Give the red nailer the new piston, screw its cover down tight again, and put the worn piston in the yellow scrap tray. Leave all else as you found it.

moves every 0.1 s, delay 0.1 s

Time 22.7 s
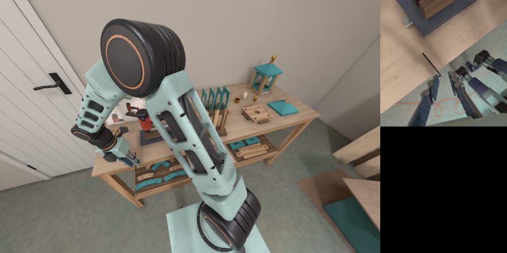C546 R430643328515599506599485499030e483518304

R497500499493473512500
R499500500497487506500
hold
hold
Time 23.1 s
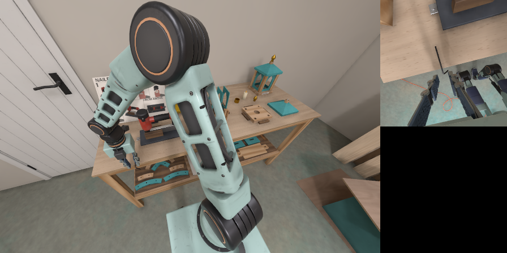C546 R429643327500600501595500531030e492515307

hold
hold
hold
hold
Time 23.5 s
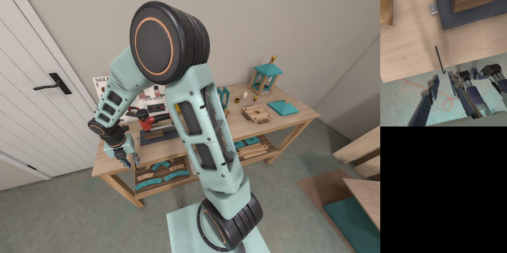C546 R429643327500600500595500530030e492515307

hold
hold
hold
hold
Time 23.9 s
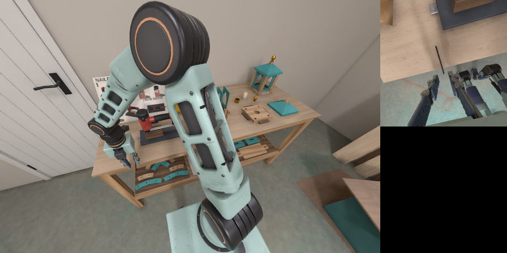C546 R429643327500600500595500530030e492515307

hold
hold
hold
R500501501
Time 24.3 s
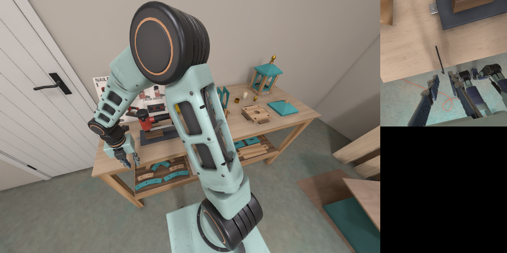C546 R429643327500600500595500530030e492515307

R499503502
R499504503
R499504504
R499503504
